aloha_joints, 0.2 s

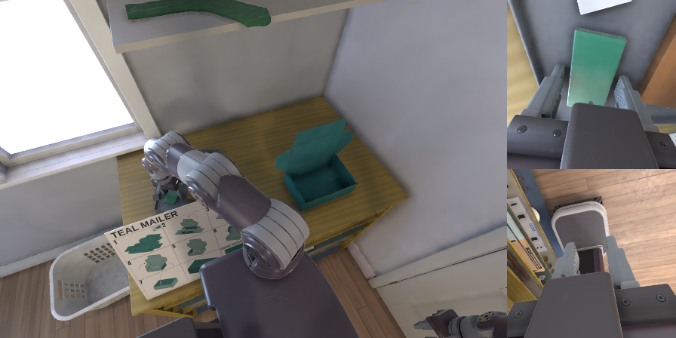R joints -10 44 21 104 2 15 8, 394 -126 124, -7 0 -100, -1 -100 0, 38. L joints 118 81 11 53 0 35 -63, -173 632 18, 0 0 -100, 82 -57 0, 67. Torso joints 845. Base. Head 68 56. Camera -33 69 899, 21 52 -83, 93 -38 0
[2.057, 1.410, 0.191, 0.927, 0.008, 0.611, -1.096, 0.71, -0.173, 0.776, 0.363, 1.815, 0.041, 0.256, 0.148, 0.40, 0.845, 0.000, 0.000, 0.000, 1.186, 0.978]

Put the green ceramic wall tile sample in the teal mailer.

[2.058, 1.412, 0.193, 0.926, 0.008, 0.605, -1.097, 0.71, -0.174, 0.776, 0.363, 1.815, 0.040, 0.256, 0.149, 0.40, 0.845, 0.000, 0.000, 0.000, 1.185, 0.978]
